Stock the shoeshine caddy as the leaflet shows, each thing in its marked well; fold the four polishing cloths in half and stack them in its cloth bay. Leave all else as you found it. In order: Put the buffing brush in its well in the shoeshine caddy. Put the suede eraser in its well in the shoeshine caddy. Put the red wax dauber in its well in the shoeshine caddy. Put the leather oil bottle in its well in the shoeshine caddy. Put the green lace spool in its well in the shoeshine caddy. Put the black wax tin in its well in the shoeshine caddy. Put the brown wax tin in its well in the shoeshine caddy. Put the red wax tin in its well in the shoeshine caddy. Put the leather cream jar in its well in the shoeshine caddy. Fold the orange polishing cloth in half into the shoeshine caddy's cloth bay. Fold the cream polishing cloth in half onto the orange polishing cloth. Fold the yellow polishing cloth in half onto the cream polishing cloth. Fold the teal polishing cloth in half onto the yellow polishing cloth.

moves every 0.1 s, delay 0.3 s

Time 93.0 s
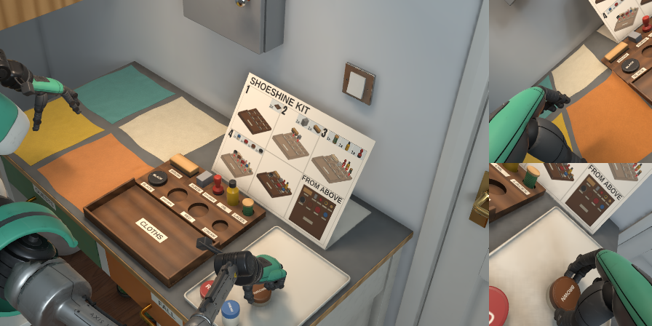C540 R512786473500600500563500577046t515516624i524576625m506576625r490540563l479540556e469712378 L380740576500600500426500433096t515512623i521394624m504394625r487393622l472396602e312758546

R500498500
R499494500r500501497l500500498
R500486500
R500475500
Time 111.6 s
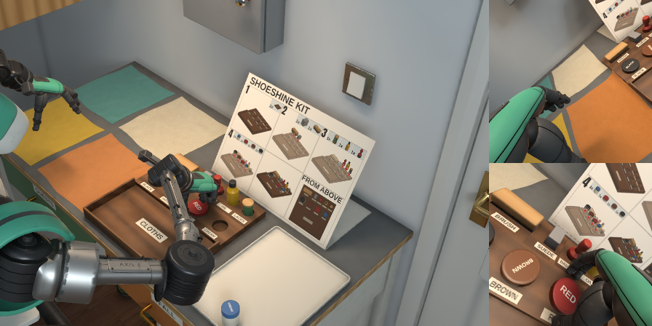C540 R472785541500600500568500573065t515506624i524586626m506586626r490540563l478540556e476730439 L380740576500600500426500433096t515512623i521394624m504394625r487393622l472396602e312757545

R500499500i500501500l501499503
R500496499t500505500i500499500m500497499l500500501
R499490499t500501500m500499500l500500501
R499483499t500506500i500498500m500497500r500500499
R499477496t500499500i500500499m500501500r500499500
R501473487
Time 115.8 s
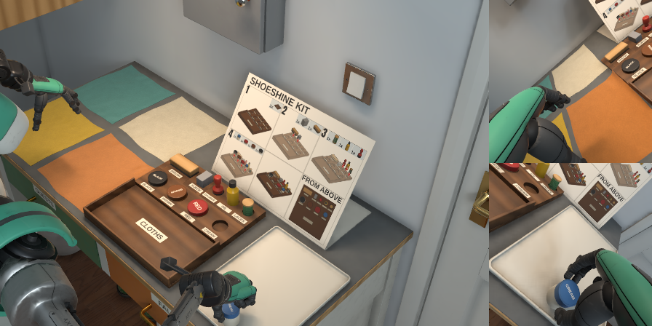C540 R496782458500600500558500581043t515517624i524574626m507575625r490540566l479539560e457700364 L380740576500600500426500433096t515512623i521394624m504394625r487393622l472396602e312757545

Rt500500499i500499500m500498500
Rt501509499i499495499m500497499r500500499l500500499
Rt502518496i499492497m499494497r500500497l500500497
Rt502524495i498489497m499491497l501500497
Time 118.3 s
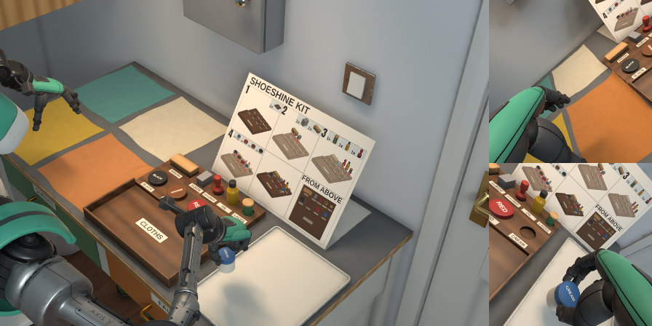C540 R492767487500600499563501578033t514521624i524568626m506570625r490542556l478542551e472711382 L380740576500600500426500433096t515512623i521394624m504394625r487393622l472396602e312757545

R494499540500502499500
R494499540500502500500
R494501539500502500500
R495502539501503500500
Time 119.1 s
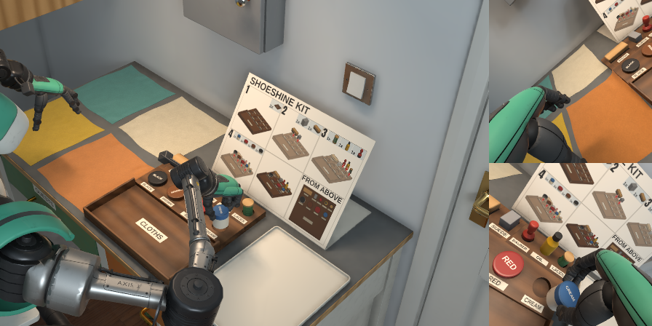C540 R488768521499600500568501573033t514521624i524568626m506570625r490542556l478542551e481722418 L380740576500600500426500433096t515512623i521394624m504394625r487393622l472396602e312757545

R500508499
hold
hold
hold
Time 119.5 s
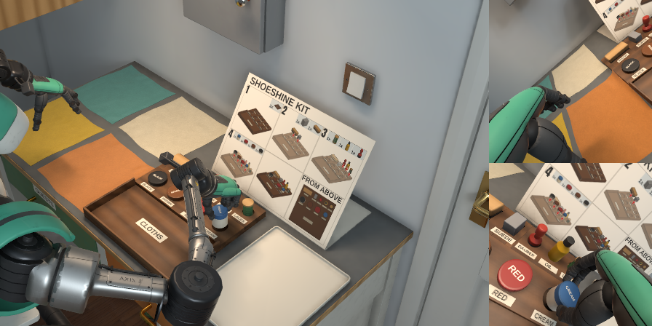C540 R487775527499600500569500573033t514521624i524568626m506570625r490542556l478542551e480725423 L380740576500600500426500433096t515512623i521394624m504394625r487393622l472396602e312757545

R500501501
R500502501
R500503501
R500503501
R499504500
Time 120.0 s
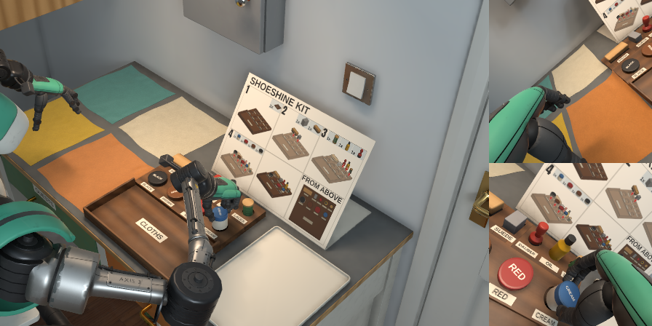C540 R487776526499600500569500573033t514521624i524568626m506570625r490542556l478542551e480726423 L380740576500600500426500433096t515512623i521394624m504394625r487393622l472396602e312757545

R499504500e501498501
R500503500
R500503500
R500503500
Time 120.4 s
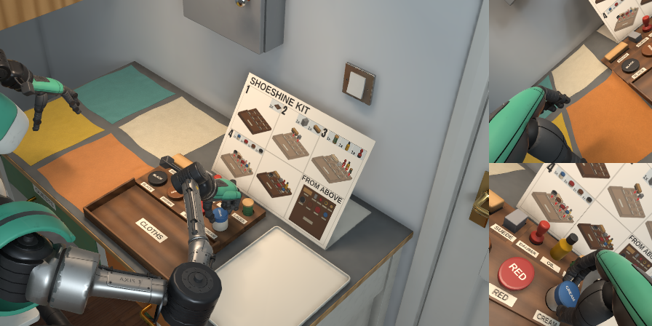C540 R487778527499600500569500573033t514521624i524568626m506570625r490542556l478542551e479726423 L380740576500600500426500433096t515512623i521394624m504394625r487393622l472396602e312757545

R500504500
R500504500
R500504500
hold
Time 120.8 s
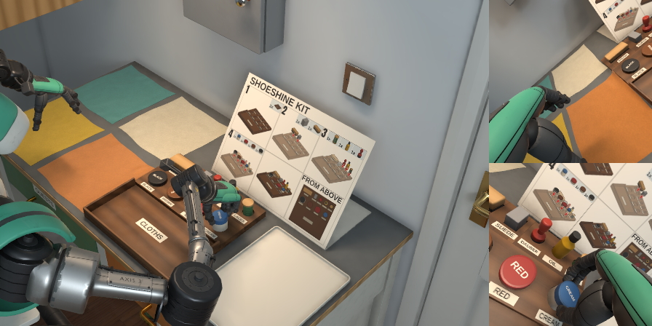C540 R487780527499600500569500573033t514521624i524568626m506570625r490542556l478542551e480726423 L380740576500600500426500433096t515512623i521394624m504394625r487393622l472396602e312757546

R500502499
R500500500
hold
hold
hold
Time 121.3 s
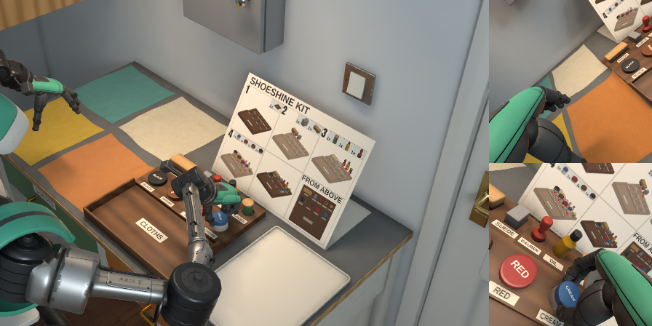C540 R487781527500600501569500573033t514521624i524568626m506570625r490542556l478542551e479727423 L380740576500600500426500433096t515512623i521394624m504394625r487393622l472396602e312757545

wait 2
Rt501511498i499494499m500495499
R500500499t500501500i500500501m500499500
Rt500499500i500501500m500501500
Rt500498500i500501500m500502500
Rt500498500i500502499m500502500
Rt500498500i500503500m500503500
Rt500493500i500511499m500508500r500500503l500499502
Rt501493500i500512500m500509500r500499504l501497503
Rr501497504l501498505
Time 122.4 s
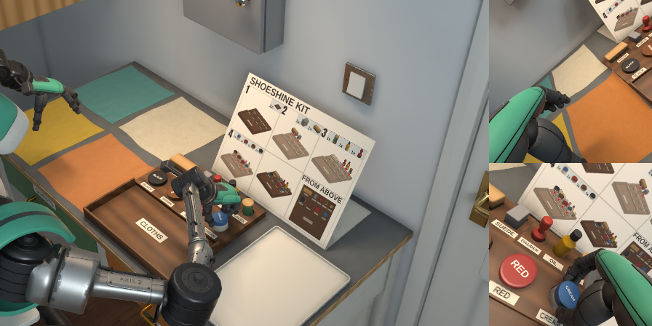C540 R487781527499600500569500573038t514518625i524570626m506572625r490542556l478542551e480727423 L380740576500600500426500433096t515512623i521394624m504394625r487393622l472396602e312757546

Rt501498500i500503500r500499505l500499503
Rl500500502
Rm500501500r500500504l500500502
Rr500500502
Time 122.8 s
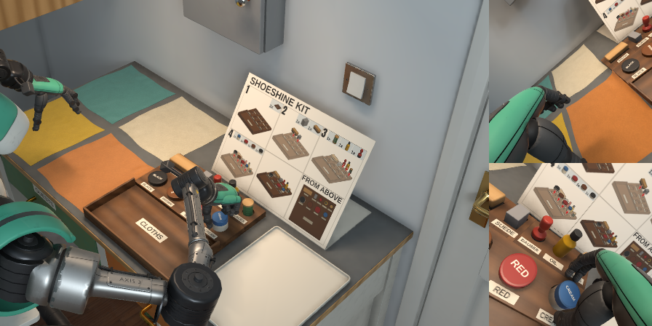C540 R487781527499600500569500573055t515512625i524582626m506581625r490541560l479539555e480727423 L380740576500600500426500433096t515512623i521394624m504394625r487393622l472396602e312757546

Rr500500502l501500502
hold
Rr500500501l500500502
Rl500500501
R499498500
R499494500
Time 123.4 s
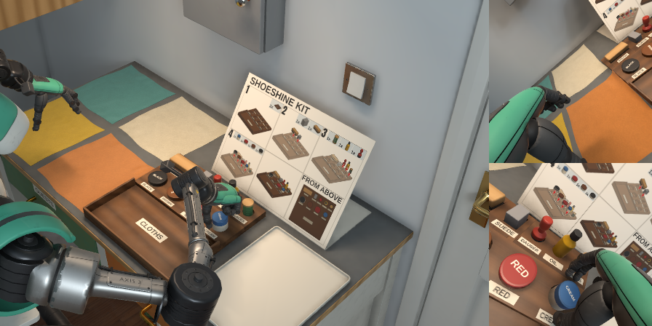C540 R487781527499600500569500573056t515511625i524582626m506582625r490540566l479539559e480727423 L380740576500600500426500433096t515512623i521394624m504394625r487393622l472396602e312757546

R500486500
R500478500
R497473502
R491470505
R483474510499499499500
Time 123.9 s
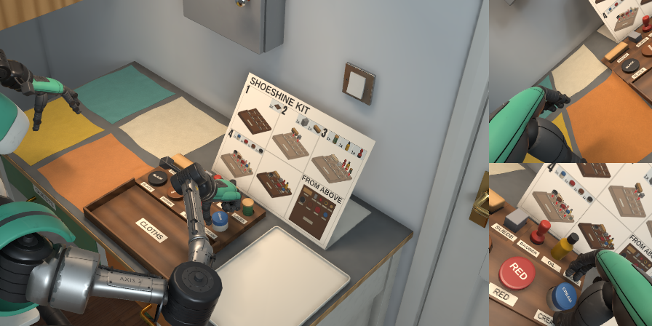C540 R487777527499600500569500573056t515511625i524582626m506582625r490540566l478539559e480726423 L380740576500600500426500433096t515512623i521394624m504394625r487393622l472396602e312757546

R475483515499498499500
R470490517500497500500e498497522
R469492518500497500500e497497523
R471494517500498500500e496499523
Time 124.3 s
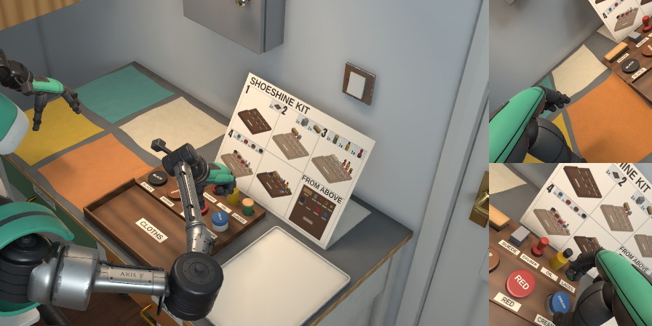C540 R482766530500600500568500573056t515511625i524582626m506582625r490540566l478539559e481723426 L380740576500600500426500433096t515512623i521394624m504394625r487393622l472396602e312757546

R473495516500498500500
R479496512500498500500
R486496508
R493498504
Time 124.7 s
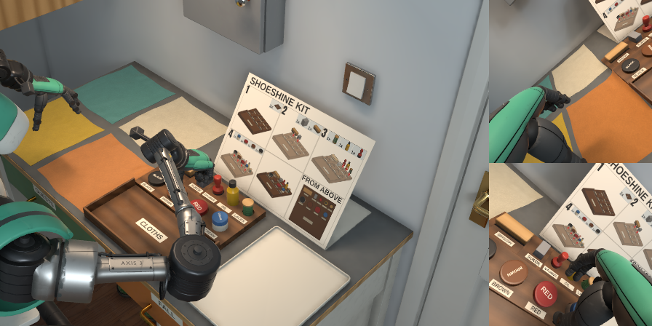C540 R469763537500600500565500576056t515511625i524582626m506582625r490540566l478539559e479722436 L380740576500600500426500433096t515512623i521394624m504394625r487393622l472396602e312757546

hold
hold
hold
B499502500
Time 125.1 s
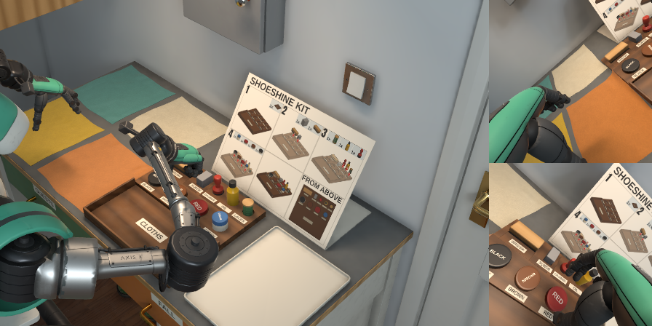C540 R464761541500600500564500577056t515511625i524582626m506582625r490540566l478539559e478722441 L380740576500600500426500433096t515512623i521394624m504394625r487393622l472396602e312757546

B496509500
B492518500
B488526500
B484532500
B482538500
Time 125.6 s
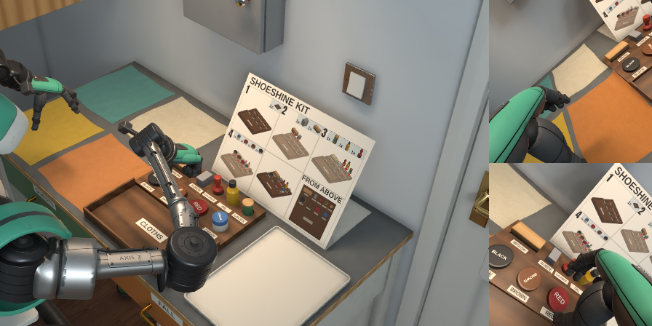C540 R461762542500600500564500577056t515511625i524582626m506582625r490540566l478539559e474722443 L378740577500600501426500433096t515512623i521394624m504394625r487393622l472396602e308757547

B481540500
B481540500
B482538500
B484534500
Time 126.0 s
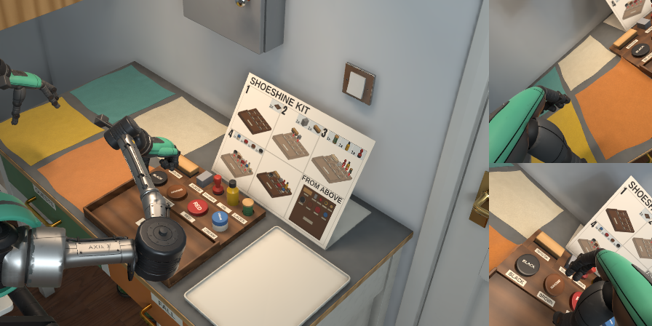C540 R446761548500600500564500577056t515511625i524582626m506582625r490540566l478539559e462722447 L363740583500600500426500433096t515512623i521394624m504394625r487393622l472396602e297757552

B486528500
B490520500
B495510500
hold
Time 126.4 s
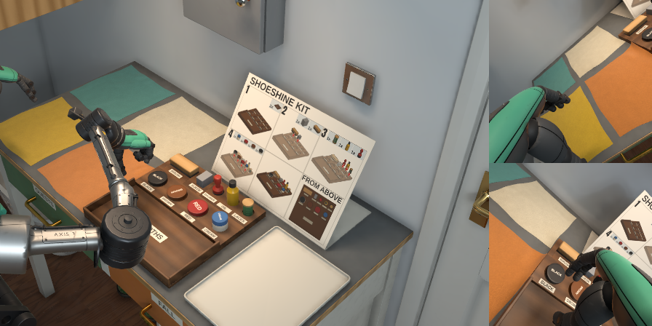C540 R430761554501600500564500577056t515511625i524582626m506582625r490540566l478539559e446722454 L346740590500600500426500433096t515512623i521394624m504394625r487393622l472396602e280757559

hold
hold
hold
hold
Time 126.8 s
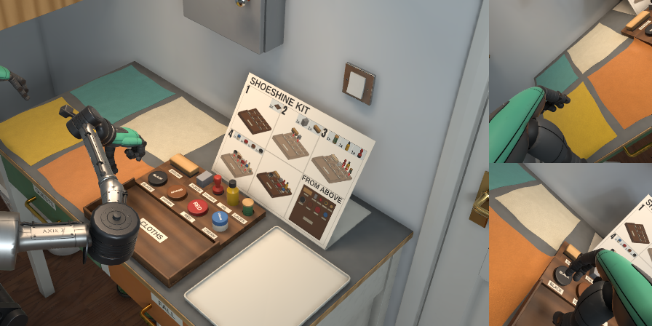C540 R426761556500600500564500577056t515511625i524582626m506582625r490540566l478539559e440722456 L343740591500600500426500433096t515512623i521394624m504394625r487393622l472396602e274758561

hold
Li501500500r500511501l500502501
Li502500500m501500500r500542494l502524507
Lm502500500r502564467l506554496
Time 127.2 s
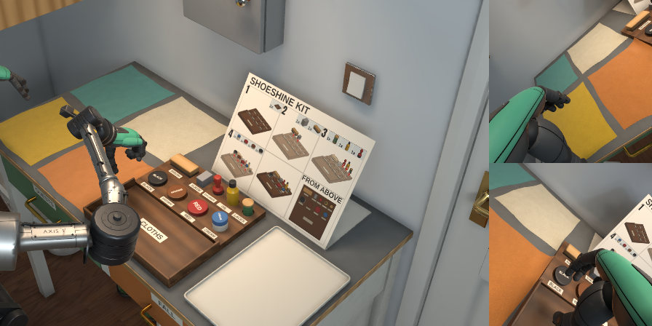C540 R426761556500600500564500577056t515511625i524582626m506582625r490540566l478539559e440722456 L342740591500600500426500433096t515512623i521394624m504394625r487393622l472396602e274757561

Li502500500m502500500r503552448l507562468
Lr502525456l504538454
Ll502512463
Lr500500495l500499483
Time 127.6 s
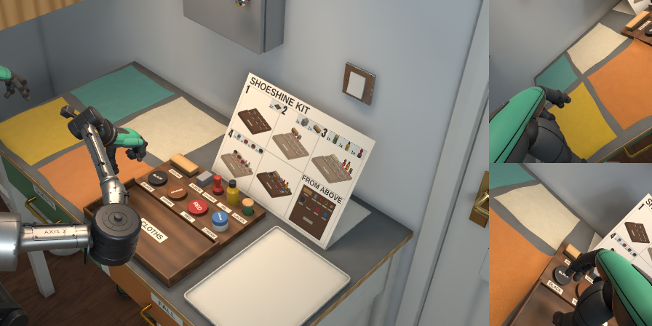C540 R426762556500600500564500577056t515511625i524582626m506582625r490540566l478539559e440722456 L343740591500600500426500433096t515512623i523394624m505394625r488449604l476436606e274757561

Ri500499500m500499500 Li500502501r500499495
R499500500t500501500 L501501500t500494501i500509501m500506500
R498501501t500507500i500497500m500497500 L503503501t500489501i500514501m500512500e495496501
R496502503t500502500 L507506503500501500500t500489501i500512500m500512500e489492503
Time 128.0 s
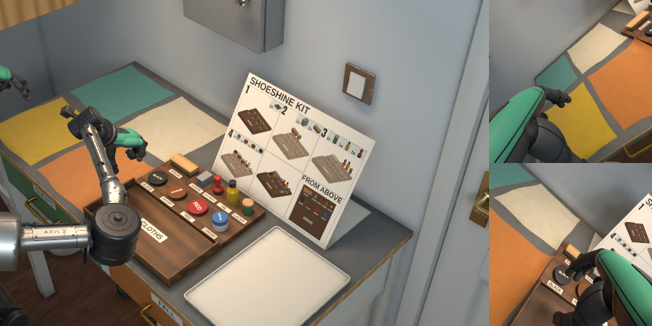C540 R426762556500600500564500577056t515511625i524582626m506582625r490540566l478539559e440722456 L343740591500600500426500433096t515512623i524395624m506394625r490461570l478461561e274757561

R494503505t500504500i500497500m500497500 L512509504500502500500t500487500i500510499m500512500e487489505
R492504507t500512498i499493499m500493498r500500498l500500498 L516512506500502500500t500487500i500511500m500512500e487488506
R491504508500499500500t500504500i500498500m500498500r500499500l501500500 L518515507500502500500t500487500i500511500m500512500e492490506
R490505508t500498500i500501500m500501500r500500501 L519516507500502499500t500494500i500506500m500511500
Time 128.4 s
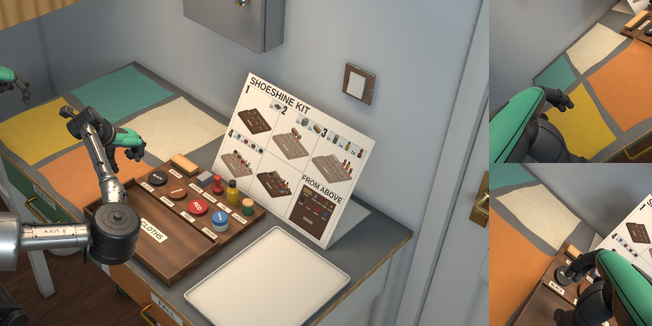C540 R425762557500600500564500577050t515515625i524579626m506580625r490540566l478539559e440722457 L345742592500600500425500433079t515501624i524409625m506406625r490460566l478461560e272756561

R490506508l500500501 L520515507500503499500t500496500i500504500m500505500
R490506508 L520515507t500497500m500503500
R490506508500499500500 L520515508500502500500t500501500i500501500
R491507508 L520515507500503500500t500493500i500504500m500505499r500500499l501500499
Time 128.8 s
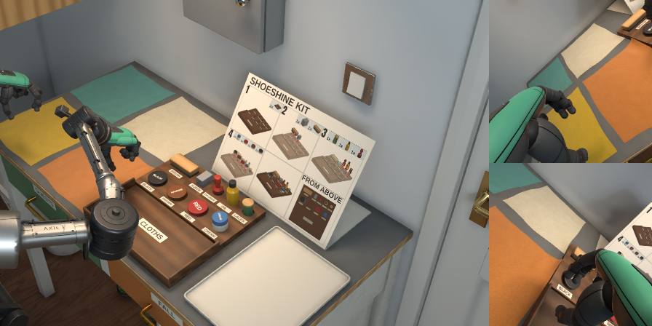C540 R421764560500600500564500577044t515518624i524577625m506577625r490540566l479539559e438723461 L353748595500600500423500436053t515489624i524420625m506420625r490460566l478461560e269752564

R491508507 L520515508501503499500t500498500i500501500m500501500
R493510506 L520516507500502499500t500492499i500503499m500503499
R494511505 L520516507500502499500t500501500i500498500m500498500
R495512504 L520515507500503499500
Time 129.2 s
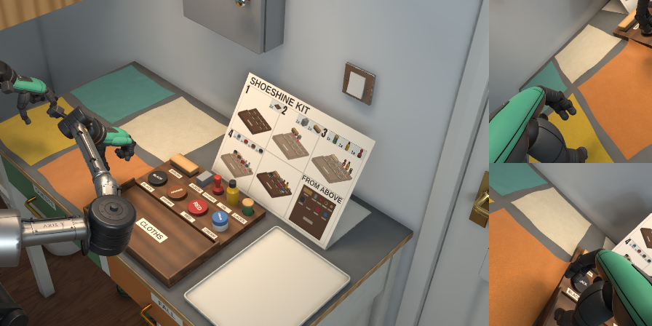C540 R417767564500600500563500578048t515516624i524578625m506579625r490540566l478539559e436725465 L362755598499600500421499439047t515485624i524423625m506423625r490460566l479461560e273752566

R496513503500499500500 L519515508
R498513502 L518517507501502500500
R499514501 L517519505501502500500
R499514500 L514520504500502499500
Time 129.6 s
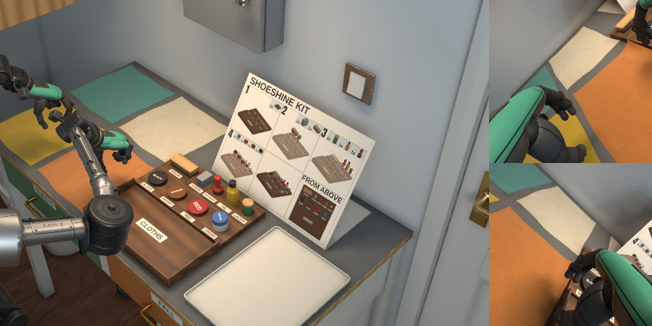C540 R415772566500600500563500578048t515516624i524578625m506579625r490540566l478539559e434727467 L371762601500600499418500442047t515484624i524422625m506422625r490460566l479461559e278753567

R500514500e499503499 L511522502
R500514500e500503499 L507525500
R500513500e499504499 L504526499
R499513499 L503525498
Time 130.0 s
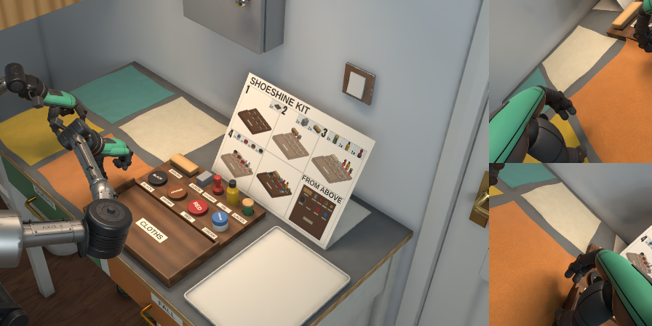C540 R414779566500600499562500578048t515516624i524578625m506579625r490540566l478539559e433730468 L377771604500600499417500445048t515485624i524422625m506422625r490460566l479461559e283755567

R500511500 L502521498
R500509500 L501516498
R500505500 L501510498
L500505499
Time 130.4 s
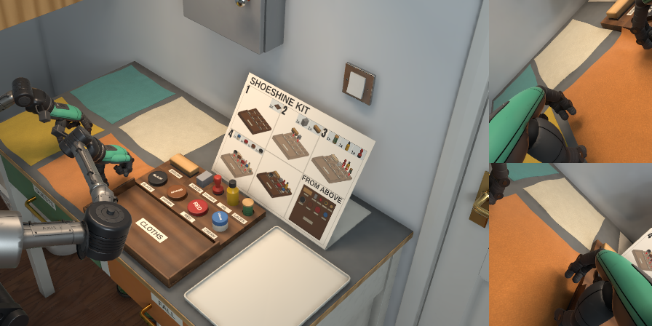C540 R414784566500600500562500578048t515516624i524578625m506579625r490540566l478539559e432732467 L380782603500600500417500445048t515485624i524422625m506422625r490460566l479461559e283758564

R500501499 L500502500
hold
R500500500
hold
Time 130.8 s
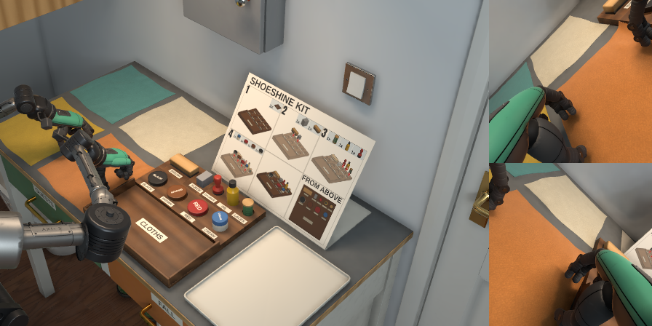C540 R414787566500600500562500578048t515516624i524578625m506579625r490540566l478539559e432733467 L380786603500600500417500445048t515485624i524422625m506422625r490460566l479461559e282759562

hold
R500500500 L500500500
R500502500 L500502500
R500505500 L500505500
R500506500 L500506500
R500506499 L500506499
R500505499 L499505499
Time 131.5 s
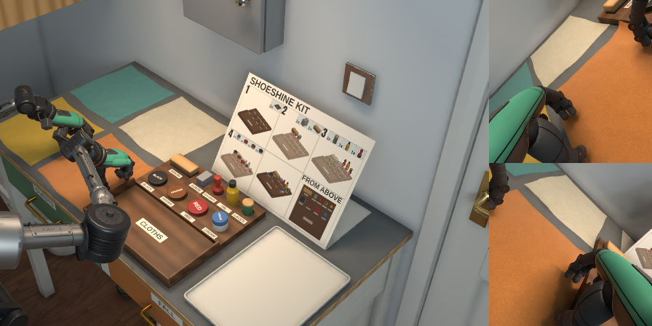C540 R414787566500600500562500578048t515516624i524578625m506579625r490540566l478539559e432733467 L380786603500600500417500445048t515485624i524422625m506422625r490460566l479461559e282759562

R500505500 L499504500
R500504500 L500503500
L500503500
L500504500
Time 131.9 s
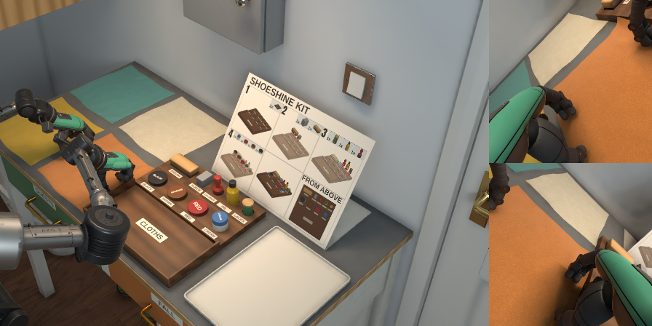C540 R414790566500600500562500578048t515516624i524578625m506579625r490540566l478539559e431734467 L380789603500600500417500445048t515485624i524422625m506422625r490460566l479461559e282760561

R500504500
L500504500m501500501
Rm501500500
hold
R500503500 Lm500499501
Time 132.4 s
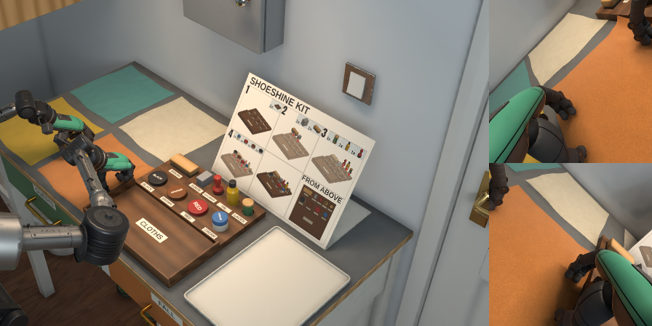C540 R414790566500600500562500578048t515515624i524578625m506579625r490540566l478539559e431734467 L380789603501600500417501444048t515485624i524422625m506422625r490460566l479461559e282760561

Rm500500501
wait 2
Rt500504500i500497500m500497500 Lt500496500i500503500m500503500
Rt500505500i500495500m500495500 Lt500495500i500505500m500505500
hold
Rt500505500i500495500m500495500 L500503500t500495500i500505500m500505500
R500504500i500495500m500495500 Lt500495500i500505500m500505500
Rt500505500i500495500m500495500 L500504500t501495500i500505500m500505500
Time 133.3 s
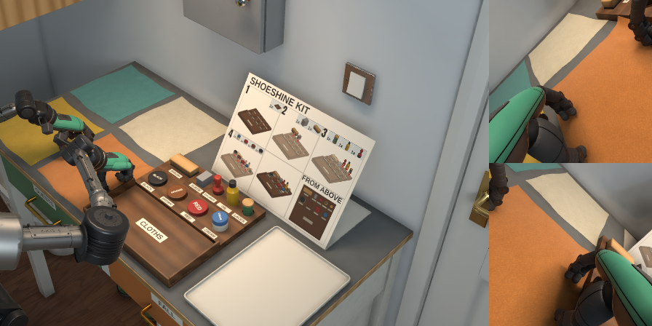C540 R414790566500600500562500578046t515515624i524576625m507577625r490540566l478539559e431734467 L380789603501600500417501444046t515485624i524424625m506423625r490460566l479461559e282760561

Rt501501500i500495500m500495500 Lt501495500i500505500m500505500
R501503500i500495500m500495500 Lt501494500i500505500m500505500
Ri500495500m500494500 Li500506500m500505500
Ri500495500m500494500 Lt501493500i500506500m500505500
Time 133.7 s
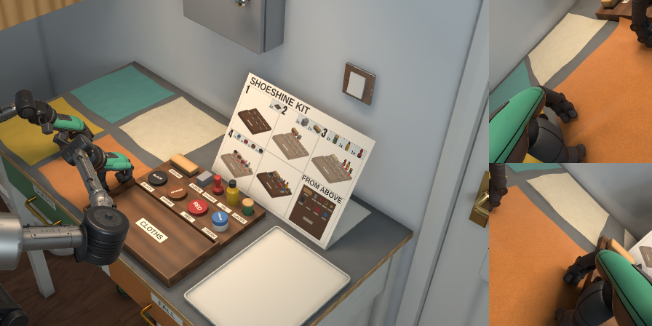C540 R414790566500600500562500578039t514516625i524569625m507572625r490540566l478539559e431734467 L380789603501600500417501445039t514483625i524429625m506428625r490460566l479461559e282760561

Ri500495500m500494500 Lt500493500i500507500m500505500
R500504500i500495500m500494500 L499504500t500493499i500507499m500505500
Ri500495500m500494500 L499504500t500492499i499508499m500505500
Ri500495500m500494500 L499503500500501501500t500493499i499508499m500505500
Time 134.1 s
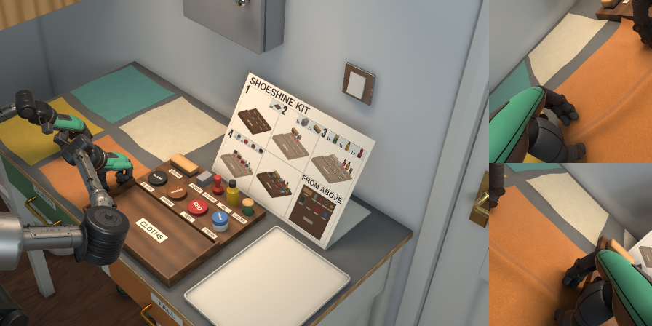C540 R414790566500600500562500578035t515515625i524563625m507567626r490540566l478539559e431734467 L380789603501600500417501444031t515480625i524433626m506434625r490460566l479461559e282760561

Rt500502500i500494500m500494500 Lm500505500
R499503499i500494500m500494500 L499504500t500496500i500507499m500505500
Ri500494500m500494500 L499504500t500496500i500507499m500505500
Ri500494499m500494500 Lt500496500i500507499m500505499
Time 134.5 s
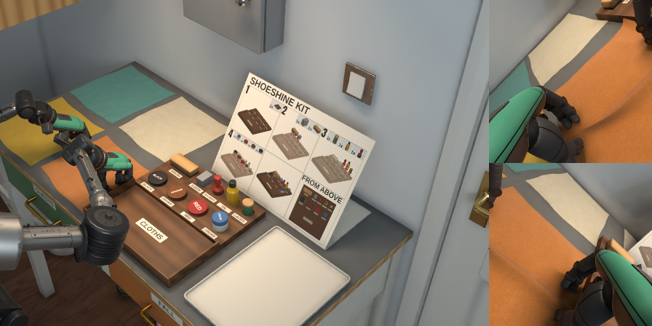C540 R414790566500600500562500578029t515515625i524557626m507561626r490540566l478539559e431734467 L380789603501600500417501445018t515472624i524439626m506440625r490460566l479461559e282760561

R500504499i500494499m499494500 Lt500495500i499506500m500505500
Rt501512499i499496499m499496498r500500499 L499504500t500495500i499505500m500505500
Rt502522496i497493497m499492496r500500497l501500498 Lt500494500i500506499m500505500
Rt503531492i496489495m499488493 Lt500493499m500500499
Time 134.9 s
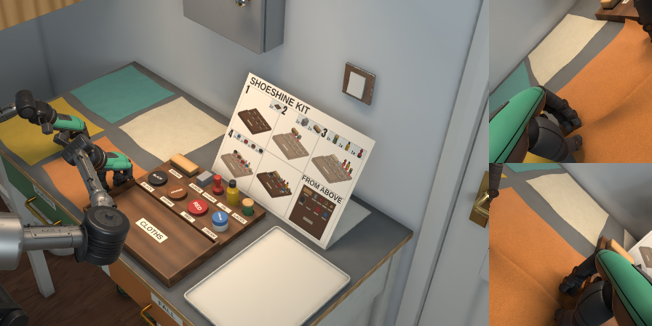C540 R414790566501600500562500578021t515515625i524549625m507554626r490540566l478539559e431734467 L380789603501600500416501445007t515468624i524447625m506445625r490460566l479461559e282760561

Rt503528492i496489495r500500497l501501497 Lt500495499i499503499m500503499
Rt502523493m499491495r500500497 L499504500t501484495i497508497m499508496r500500499l500500499
Rt502524493i496492496m498490496r500500497l501500498 Lt502476491i495512495m499512494r500500497l500500497
Rt502525492m498489495r500500497l500500498 Lt503471488i495515494m499514493
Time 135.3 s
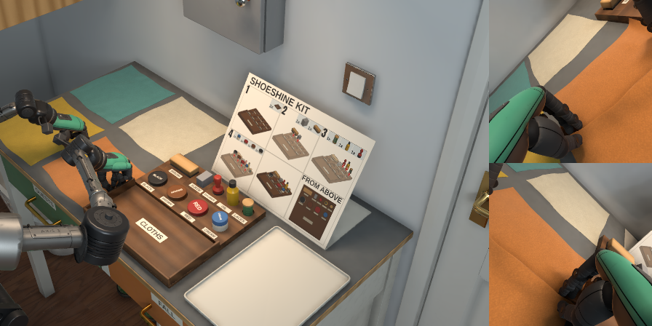C540 R414790566500600500562500578004t516527623i523545624m506548623r490540564l479539558e431735467 L380789603501600501416501445004t515467625i525449626m506447626r490460566l479461559e282760561

Rt502526492m497489495r500500497l500500498 Lr500500497
Ri499492496m498489495l500500498 Lr500500497l501499498
Rr500501497l500501498 Lm503509495l501499498
Rm499489494l500501498 L501505502r500500497l501499498
